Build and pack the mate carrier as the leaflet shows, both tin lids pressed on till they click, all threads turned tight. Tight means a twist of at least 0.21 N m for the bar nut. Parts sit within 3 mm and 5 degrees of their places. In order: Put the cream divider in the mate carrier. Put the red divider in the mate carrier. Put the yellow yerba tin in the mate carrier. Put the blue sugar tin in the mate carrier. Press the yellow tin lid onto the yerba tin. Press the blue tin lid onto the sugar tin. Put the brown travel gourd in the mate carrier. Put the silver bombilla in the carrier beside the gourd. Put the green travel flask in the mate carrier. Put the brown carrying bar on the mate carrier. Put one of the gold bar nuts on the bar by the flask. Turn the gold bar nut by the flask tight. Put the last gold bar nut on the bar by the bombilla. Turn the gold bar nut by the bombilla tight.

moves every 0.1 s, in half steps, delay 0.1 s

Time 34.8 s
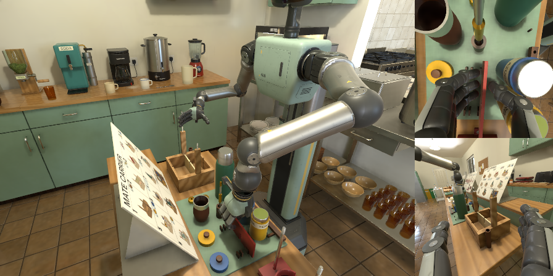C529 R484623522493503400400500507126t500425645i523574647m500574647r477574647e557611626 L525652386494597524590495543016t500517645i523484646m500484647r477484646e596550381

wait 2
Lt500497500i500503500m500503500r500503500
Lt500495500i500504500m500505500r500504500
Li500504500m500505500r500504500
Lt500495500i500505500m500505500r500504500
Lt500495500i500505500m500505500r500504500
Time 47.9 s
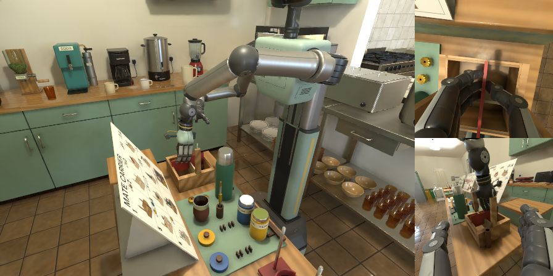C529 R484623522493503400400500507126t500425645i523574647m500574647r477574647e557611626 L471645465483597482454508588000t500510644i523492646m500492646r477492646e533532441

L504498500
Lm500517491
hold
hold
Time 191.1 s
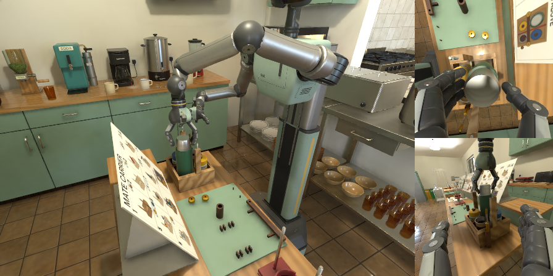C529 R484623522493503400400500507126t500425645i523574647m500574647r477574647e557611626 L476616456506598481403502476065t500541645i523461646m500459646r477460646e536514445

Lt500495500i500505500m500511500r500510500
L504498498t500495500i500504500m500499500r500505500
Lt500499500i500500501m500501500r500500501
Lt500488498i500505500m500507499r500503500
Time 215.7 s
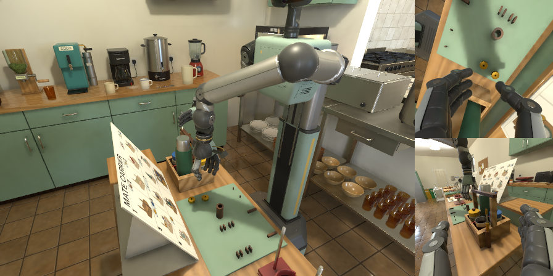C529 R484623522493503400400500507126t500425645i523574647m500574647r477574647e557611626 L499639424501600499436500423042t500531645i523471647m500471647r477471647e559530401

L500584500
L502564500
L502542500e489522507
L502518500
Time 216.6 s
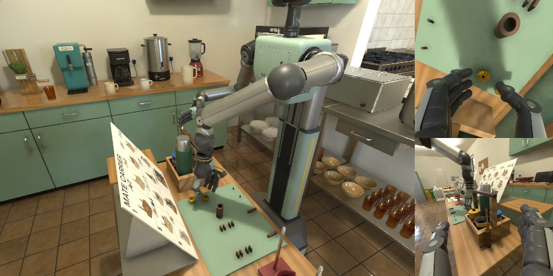C529 R484623522493503400400500507126t500425645i523574647m500574647r477574647e557610626 L499655424500600499436499424042t500531645i523471647m500471647r477471647e556539402

L506520501500502500500
L504530502
L502532500500502500500
L502528500
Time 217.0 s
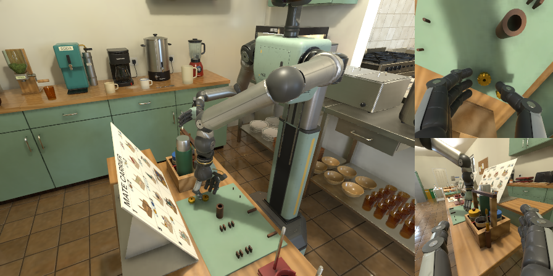C529 R484623522493503400400500507126t500425645i523574647m500574647r477574647e557610626 L500660424501600499435500424042t500531645i523471647m500471647r477471647e555543403

L502520500
L504510500
L504504500
hold
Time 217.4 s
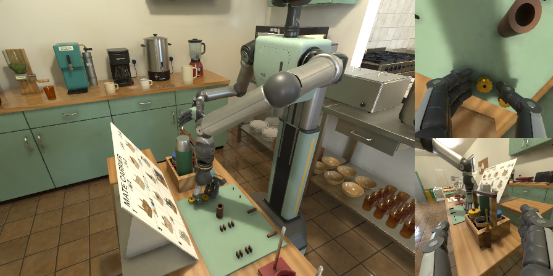C529 R484623522493503400400500507126t500425645i523574647m500574647r477574647e557610626 L500664424501600499434500424042t500531645i523471647m500471647r477471647e554545404

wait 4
L500498502
hold
hold
L502498500
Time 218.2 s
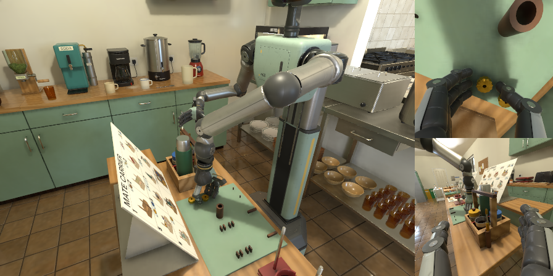C529 R484623522493503400400500507126t500425645i523574647m500574647r477574647e557610626 L500664424501600499434500424042t500531645i523471647m500471647r477471647e554545404

hold
Lt500499500i500502500m500502500r500502500
Lt500495500i500506500m500506500r500506500
Lt500492500i500509500m500509500r500509500
Lt500489500i500511500m500511500r500511500
Lt500490501i500506500m500506500r500506500
Lt500498500i500506499r500506499
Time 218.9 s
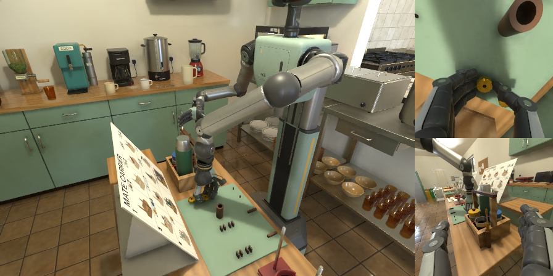C529 R484623522493503400400500507126t500425645i523574647m500574647r477574647e557610626 L499664424501600499434500424025t500523645i523482647m500479647r477482647e554545404

Lt500491496i500505498m500507497r500505498
Lt500481491i500509496m500513495r500509496
Lt500476489i500510496m500516494r500510496
Lt500480491
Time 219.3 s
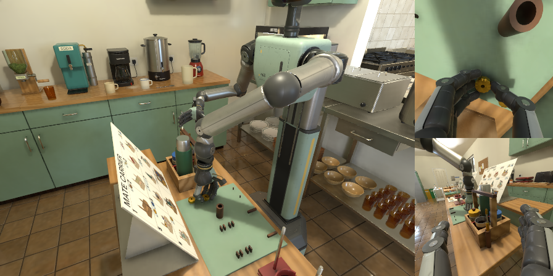C529 R484623522493503400400500507126t500425645i523574647m500574647r477574647e557610626 L500664424501600499434500424023t500518643i523489644m500478647r477489644e554545404

Li500506499m500524492r500505499
Lt500485494m500527490
Lt500486495i500501500
L502496500t500488496i500499501m500525492r500500501
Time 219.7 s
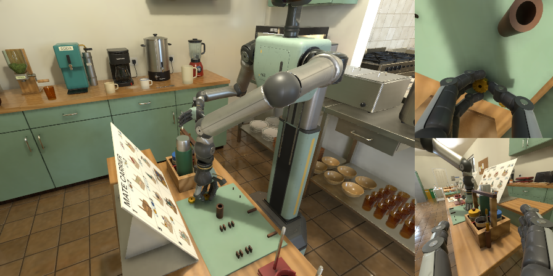C529 R484623522493503400400500507126t500425645i523574647m500574647r477574647e557610626 L500664424501600499434500424022t500515642i523495643m500475648r477495642e554545404

L502482500t500489496i500498501m500521494r500499501
L502462500t500490497i500497501m500519495r500498501
L502438500t500492497i500497501m500518495r500498501
L504422500t500495498i500496501m500516495r500496501
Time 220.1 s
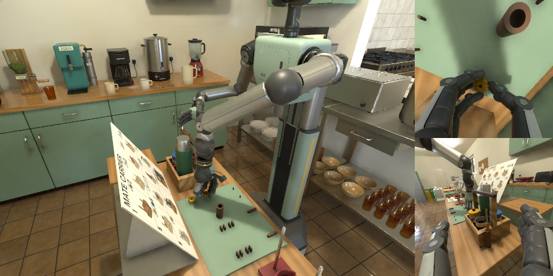C529 R484623522493503400400500507126t500425645i523574647m500574647r477574647e557610626 L499656424500600499434500425023t500516643i523493644m500475648r477493644e556540402

L504404502t500495498i500497501e515440492
L502394502502498500500t500496499m500517495e516434496
L500388504502494500500t500494498i500500501m500521493
L501388508500490500500t500492498i500501500r500501500
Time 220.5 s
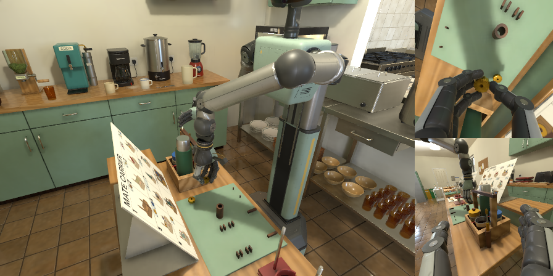C529 R484623522493503400400500507126t500425645i523574647m500574647r477574647e557611626 L499634425500600500436500423023t500518644i523490645m500478648r477490644e561526400

L498392516500478498500m500518494
L493394529500464498500
L489404546500454498500t500491497m500514496e489454527
L483414562500446500500i500499500m500513496r500499500e481444542
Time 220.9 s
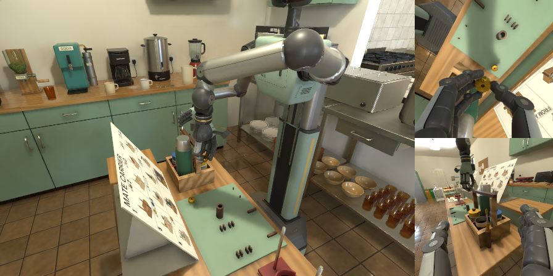C529 R484623522493503400400500507126t500425645i523574647m500574647r477574647e557611626 L498612431500600499457500410023t500519645i523491645m500478648r477491644e562516403

L480438575500442500500t500492497e472448553
L479464579500444500500t500493498e464466556
L483494562500456500500m500515496r500499501e466492542
L490510539502470500500
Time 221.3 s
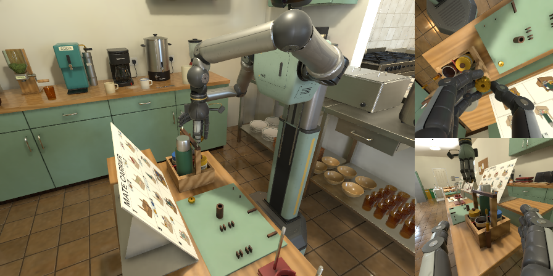C529 R484623522493503400400500507126t500425645i523574647m500574647r477574647e557611626 L493604446500600499494499400023t500520645i523490645m500478648r477490645e556508413

L498512516
L500502504500496500500m500512496
L504498500t500493498i500499501
Lt500494498r500499500
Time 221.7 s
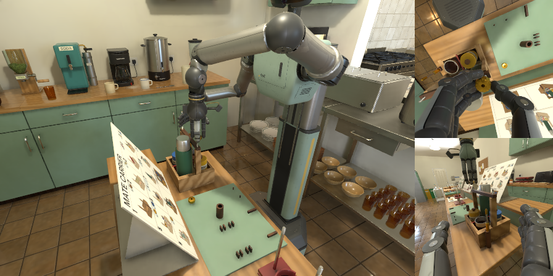C529 R484623522493503400400500507126t500425645i523574647m500574647r477574647e557611626 L492605448501600499501499400023t500520645i523490645m500479648r477490645e554510414

hold
Lt500495498i500499500m500511496
hold
Lt500494498m500512496
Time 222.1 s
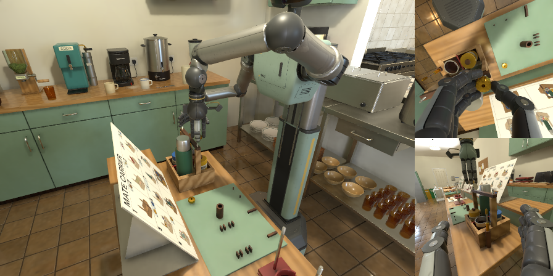C529 R484623522493503400400500507126t500425645i523574647m500574647r477574647e557611626 L492605448501600499500499400024t500521645i523489645m500479648r477489645e554509414

Lt500492497i500501500m500512496r500501500
Lt500490497m500513496
hold
Lt500490497i500501500m500514496r500501500
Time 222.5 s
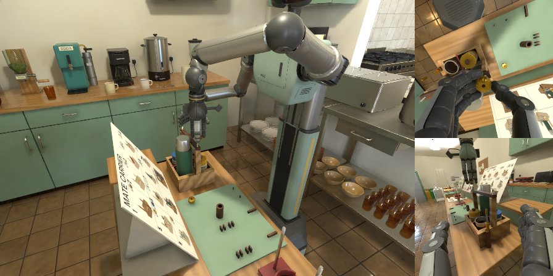C529 R484623522493503400400500507126t500425645i523574647m500574647r477574647e557611626 L492605448501600499500499400023t500520645i523489645m500479648r477489645e554510414

hold
Lt500492497m500512496
hold
Lt500493498i500499500r500499500
Lt500494498
Lm500512496
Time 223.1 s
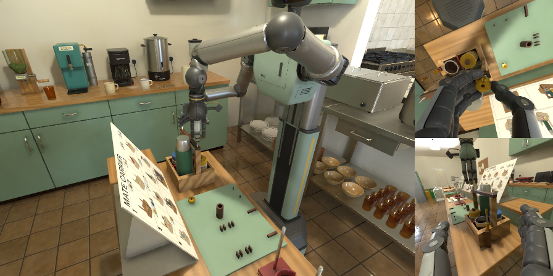C529 R484623522493503400400500507126t500425645i523574647m500574647r477574647e557611626 L492605448501600499500499400023t500520645i523490645m500479648r477490645e554510414

L502500496504500502500m500513496
L499502492506500501500
L499506490508498501500t500492498i500501500m500514496
L499512492508498501500r500501500
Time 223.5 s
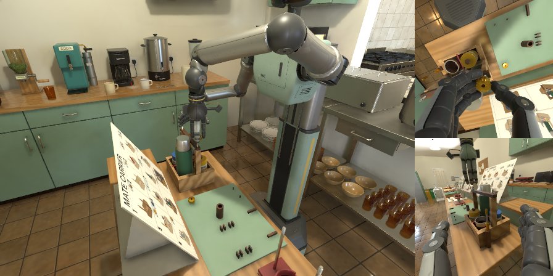C529 R484623522493503400400500507126t500425645i523574647m500574647r477574647e557611626 L492606447500600502501502400023t500520645i523489645m500479648r477489645e555511412

L500510496
L502504498t500492497m500512496
Lr500499500
Lt500493498i500499500m500511496
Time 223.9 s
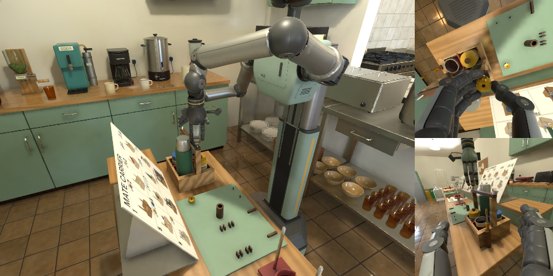C529 R484623522493503400400500507126t500425645i523574647m500574647r477574647e557611626 L491608447500600505501505400023t500521646i523490645m500479648r477490645e555512411

Lt500494498
Lm500512496
Lt500493498m500513496
Lt500492498r500501500
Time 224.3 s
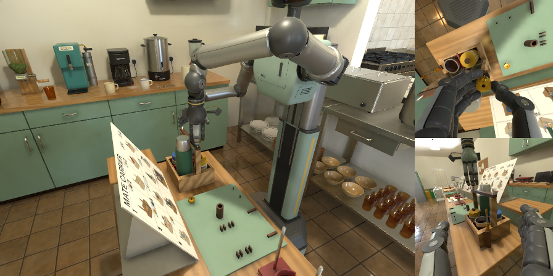C529 R484623522493503400400500507126t500425645i523574647m500574647r477574647e557611626 L491608447500600505501505400023t500521646i523489645m500479648r477489645e555512411

Li500501500
Lt500491497
L502500502500500498500t500492497
L500504502m500512497
L500506500t500493498i500499500r500499500
L502508500t500494498m500512496
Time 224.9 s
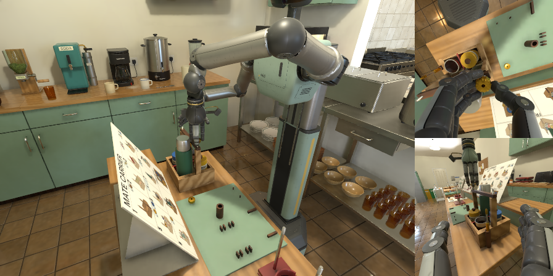C529 R484623522493503400400500507126t500425645i523574647m500574647r477574647e557611626 L491609447501600505501505400023t500520645i523490645m500479648r477490645e554513412

L504508500
L504508500m500513496
L502506500t500493498m500513496
L502508500t500491498i500501500r500501500
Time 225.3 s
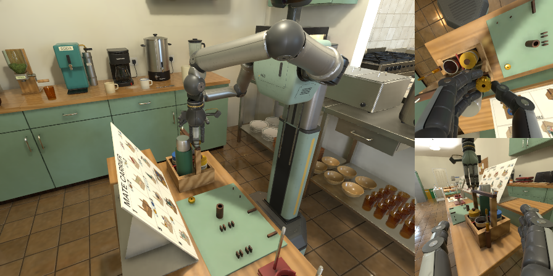C529 R484623522493503400400500507126t500425645i523574647m500574647r477574647e557611626 L491611447501600505501505400023t500521645i523489645m500479648r477489645e554514412

L504508498t500491497
hold
L502498500m500512496
Lt500493498
hold
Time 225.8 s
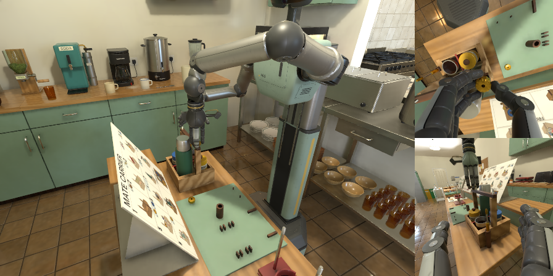C529 R484623522493503400400500507126t500425645i523574647m500574647r477574647e557611626 L491612447501600505501505400023t500520645i523490645m500479648r477490645e554515412

hold
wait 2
L502498500496516502500
L502498498490536503500t500494498i500499500r500499500
L502498498492564503500m500511496
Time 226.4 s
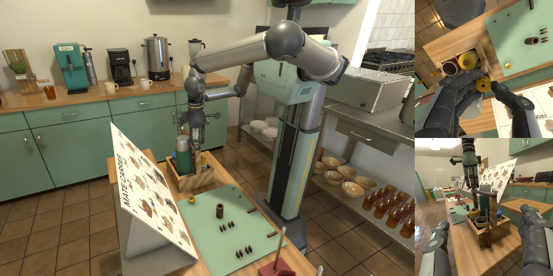C529 R484623522493503400400500507126t500425645i523574647m500574647r477574647e557611626 L491612447500600501488501401023t500520645i523490645m500479648r477490645e553513413

L502500500498590500500
L502500500500602500500m500512496e496476521
L502498500500606502500t500493498m500513496
L502498500500606502500t500492498i500501500m500514496r500501500
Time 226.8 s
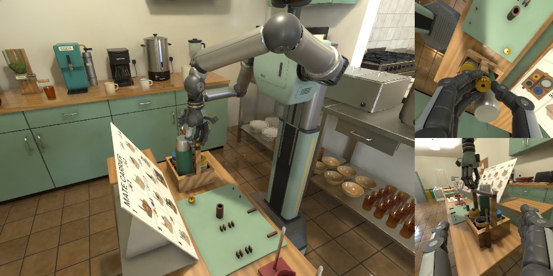C529 R484623522493503400400500507126t500425645i523574647m500574647r477574647e557611626 L491612447501600500426501433023t500520645i523489645m500479648r477489645e553508416

L502498500500606502500
L502498500500608500500e497488512
L502500500500608500500t500493498m500513496
L502500500500604502500t500495498e498498504
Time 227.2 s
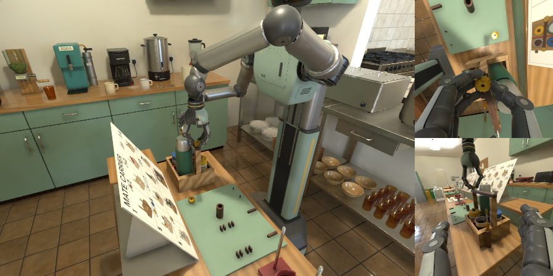C529 R484623522493503400400500507126t500425645i523574647m500574647r477574647e557611626 L491612448501600500400501506023t500519645i523490646m500478648r477490645e552505419

L504498500500606502500i500499500m500512496r500499500
L504498500500606502500t500496499m500511497e500502498
L502498500500608502500e498504498
L502500500500606502500t500495498m500512497e500506496
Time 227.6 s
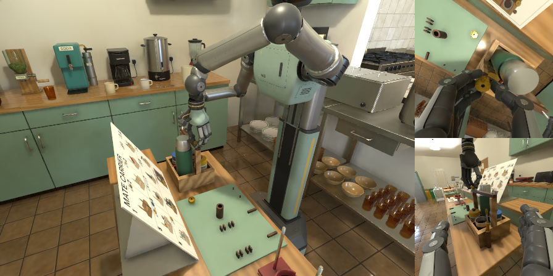C529 R484623522493503400400500507126t500425645i523574647m500574647r477574647e557611626 L492612448501600500434501575023t500520645i523489646m500479648r477489645e553505419

L504500500500606502500m500513496
L504498500500606500500e500500500
L504498500500606500500t500494498m500513496
L504500500502606500500t500492498i500501500m500514496r500501500
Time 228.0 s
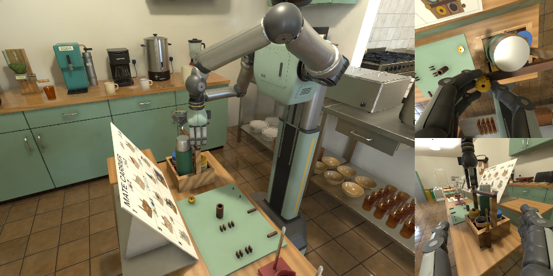C529 R484623522493503400400500507126t500425645i523574647m500574647r477574647e557611626 L492612447501600500506500600023t500520645i523489646m500479648r477489645e553504419

L504498500502600502500
L504498502500562502500t500491497i500501499
L502498502500522500500t500492497m500512496
Lt500493498
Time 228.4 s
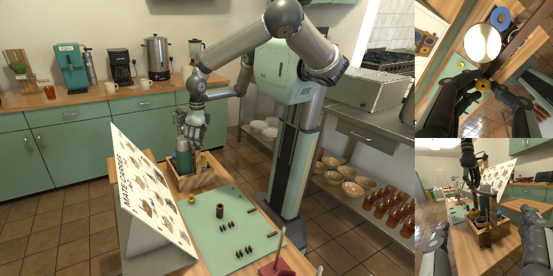C529 R484623522493503400400500507126t500425645i523574647m500574647r477574647e557611626 L492612447500600500552500585023t500519645i523490645m500479648r477490645e553501422

Lt500494498i500499500r500499500
Lt500495498i500499501
hold
L502500500t500496498m500509497
Lt500498499i500501499m500503499
L500498498t500499500i500500499m500499500
L500498498500496500500t500501500
L500500498500490500500i500498500m500499500r500499500
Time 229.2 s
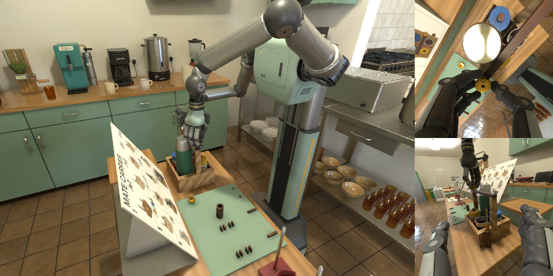C529 R484623522493503400400500507126t500425645i523574647m500574647r477574647e557611626 L492612447501600500552500586025t500521645i523489645m500478648r477489645e553501422

L502500498500480500500t500501500i500498500m500499500r500498500
L504498498500464500500t500502500i500496500m500497500r500496500
L504498498500436500500t500506500i500490501m500494500r500490501
L504498500500410500500t500508499i500488501m500495499r500488501
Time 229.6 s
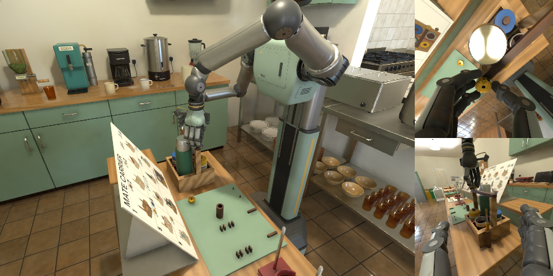C529 R484623522493503400400500507126t500425645i523574647m500574647r477574647e557611626 L492612447501600500532500595030t500523646i523486645m500476648r477486645e553503420

L504500500500398500500t500507499i500490501m500498499
L504500500500394500500t500502499i500494501m500501499r500494500
L504498502500394500500t500499500r500497500
L502498500500398500500e497520490
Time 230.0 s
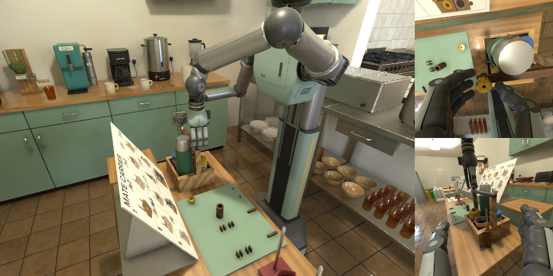C529 R484623522493503400400500507126t500425645i523574647m500574647r477574647e557611626 L492612447500600500458500591038t500529645i523475646m500473647r477475646e553509415

L502498500500396500500
L502498502500396500500
L504500500500392498500
L504500500500394498500
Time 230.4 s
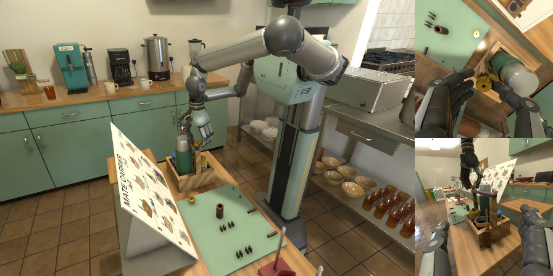C529 R484623522493503400400500507126t500425645i523574647m500574647r477574647e557611626 L492612448500600500407500536037t500528645i523475646m500474646r477474646e553514413

L502500500500396500500e496516496
L502498500500396500500e496500504
L502496500500396500500
L502498502500396500500e496498504
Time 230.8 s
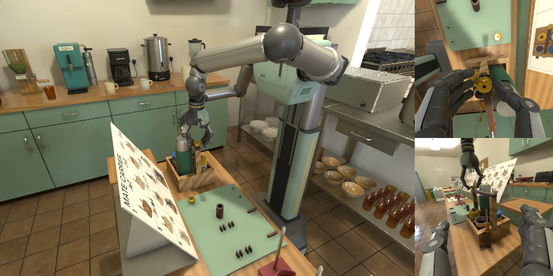C529 R484623522493503400400500507126t500425645i523574647m500574647r477574647e557611626 L492612448500600500409500458037t500528645i523475646m500474646r477474646e553516412

L502500500500396498500
L502498498500396498500e496500504
L502500498500396500500e498498504
L502498500500402500500e498496504
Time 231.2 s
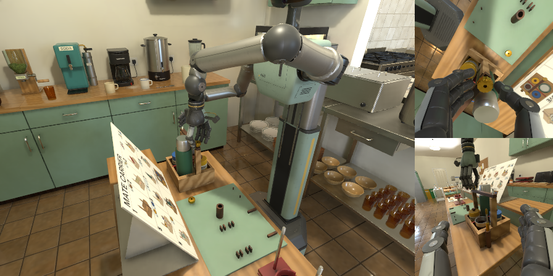C529 R484623522493503400400500507126t500425645i523574647m500574647r477574647e557611626 L491612448501600500465500406036t500528645i523475646m500474646r477474646e552515413

L504498500500438500500
hold
L504500498500496500500
L502498500
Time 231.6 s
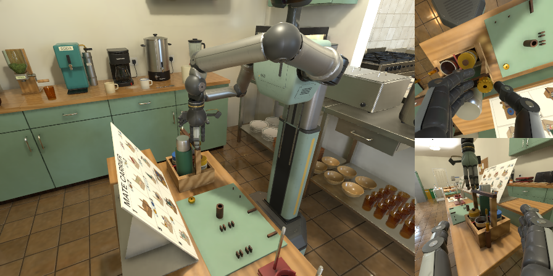C529 R484623522493503400400500507126t500425645i523574647m500574647r477574647e557611626 L492612448500600500501500400036t500528645i523475646m500474646r477474646e552516412

L502498500
hold
hold
L502498498500502500500t500497500i500503500m500503500r500503500
L500498498498504500500t500493500i500506500m500507500r500506500
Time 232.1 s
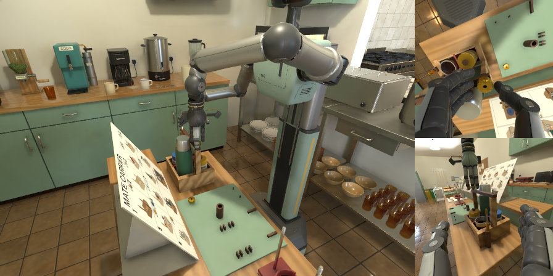C529 R484623522493503400400500507126t500425645i523574647m500574647r477574647e557611626 L491612448501600500501500400036t500528645i523475646m500474646r477474646e552516413

L500498498498506500500t500490500i500510500m500510500r500509500
L502500498500512500500t500497499i500501500m500501500r500501500
L504500498500530500500t500489496i500503499m500503499r500504499
L504500498500550500500t500480491i500507497m500509496r500507497
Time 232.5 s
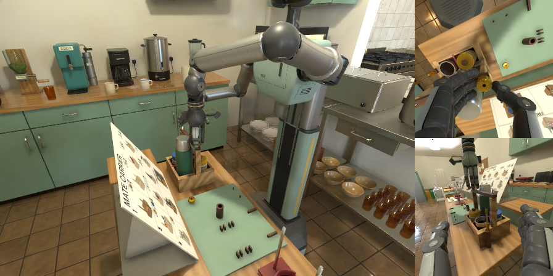C529 R484623522493503400400500507126t500425645i523574647m500574647r477574647e557611626 L491612447501600499493499400026t500523645i523481646m500479647r477480646e552515413

L502498500500574500500t500483493i500507497e501482510
L502498500502594500500t500488496i500505499m500511497r500505499
L502496500500602500500t500487495i500503499m500514496r500503499
L502496500500600500500t500484494i500504499m500517495r500504499e498474518
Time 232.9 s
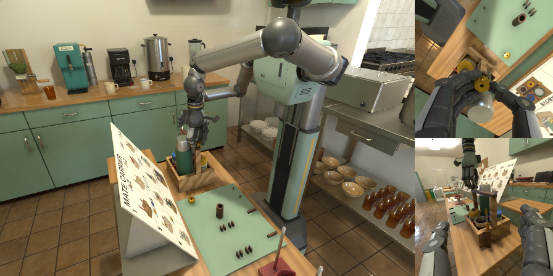C529 R484623522493503400400500507126t500425645i523574647m500574647r477574647e557611626 L491612447501600500439500420023t500518643i523487644m500477647r477487644e552511415

L502498500500604500500t500482492i500505498m500519494r500504498
L504498500500604502500t500480491i500506498m500521493r500505499
L504496498500602502500t500478489m500523492r500504499
L504496498500602500500t500478490i500505499m500525492r500504499e499490510
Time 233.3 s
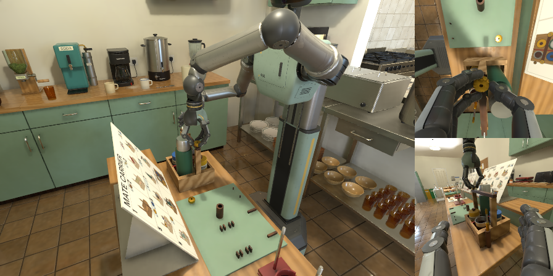C529 R484623522493503400400500507126t500425645i523574647m500574647r477574647e557611626 L490612448501600500401501485023t500517643i523491643m500476647r477492642e552506419

L504498498500600500500t500479491i500503500
L504498496500602502500t500481492i500502500m500525492r500501500e500500500
L504498496500602502500t500483493i500501500m500521494r500499501e500500498
L503498494500602502500t500485493i500499500m500518494r500497501e500502498
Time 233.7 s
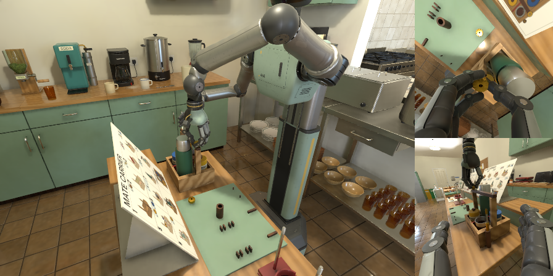C529 R484623522493503400400500507126t500425645i523574647m500574647r477574647e557611626 L491612448501600500413501550023t500516644i523493643m500475647r477495642e552505420

L501498494500604502500t500487494m500517495r500497501e500498502
L501498494500600502500t500488495i500498501r500497501e500502500
L499498494500600502500t500489496i500498501m500520494e500506496
L500500496500602502500m500521493r500498501e500504498
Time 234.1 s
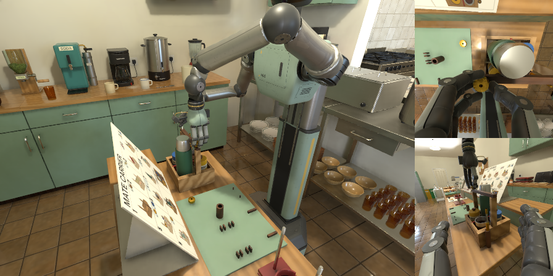C529 R484623522493503400400500507126t500425645i523574647m500574647r477574647e557611626 L492612448501600499481501598023t500517644i523492644m500476647r477491643e552505420

L500500496500602502500
L500500496500594502500t500489496m500520494
L498498498500560500500t500489496m500517495
hold
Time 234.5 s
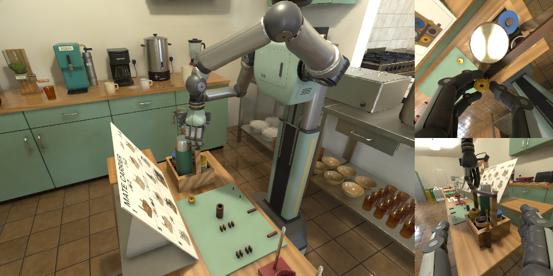C529 R484623522493503400400500507126t500425645i523574647m500574647r477574647e557611626 L492612447501600499548501587023t500518644i523490644m500477647r477490644e553502421

L496498502t500489496
Lt500490496
hold
hold
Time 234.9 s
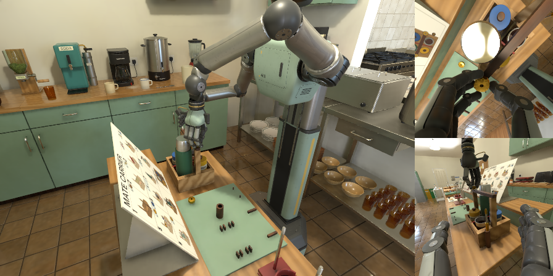C529 R484623522493503400400500507126t500425645i523574647m500574647r477574647e557611626 L492612447501600499552500585023t500518645i523490644m500477647r477490644e553502422

L494498501t500495498m500509498
L494498497502498502500t500499500m500500501
L494498497502496502500t500500499m500499500
L494498499500492502500t500500499i500499500m500499500r500499500
L498498498500480502500t500499499i500498500m500499499r500498500
